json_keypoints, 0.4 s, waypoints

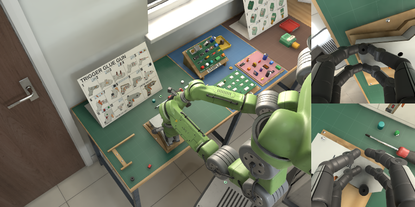R 574 -58 819, 52 13 -85, 25 -97 0, 6, tips 18 -11 147, 18 10 146, -18 11 147, -18 -11 147. L 459 82 811, -4 -6 -100, 83 -56 0, 12, tips 19 14 146, 18 -14 146, -18 -6 142, -18 4 143. Base. Camera 122 643 2009, 36 -46 -81, -80 -61 0
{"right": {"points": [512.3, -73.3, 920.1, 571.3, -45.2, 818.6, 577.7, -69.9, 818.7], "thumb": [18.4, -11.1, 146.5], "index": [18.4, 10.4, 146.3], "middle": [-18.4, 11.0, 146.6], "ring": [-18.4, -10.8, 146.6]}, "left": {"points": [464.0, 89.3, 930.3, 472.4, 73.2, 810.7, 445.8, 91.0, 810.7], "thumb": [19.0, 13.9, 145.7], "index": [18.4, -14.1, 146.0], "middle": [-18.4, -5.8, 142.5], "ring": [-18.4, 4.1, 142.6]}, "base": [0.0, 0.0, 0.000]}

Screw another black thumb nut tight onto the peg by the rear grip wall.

{"right": {"points": [511.4, -73.8, 914.2, 569.9, -46.1, 812.3, 576.3, -70.9, 812.5], "thumb": [18.4, -10.8, 147.0], "index": [18.4, 10.8, 146.4], "middle": [-18.4, 11.0, 146.7], "ring": [-18.4, -14.1, 148.6]}, "left": {"points": [465.7, 87.2, 931.5, 479.8, 74.1, 811.8, 446.8, 84.8, 811.8], "thumb": [18.9, 15.0, 145.9], "index": [18.4, -15.2, 146.1], "middle": [-18.4, -6.9, 142.6], "ring": [-18.4, 5.3, 142.8]}, "base": [0.1, 0.0, 0.000]}
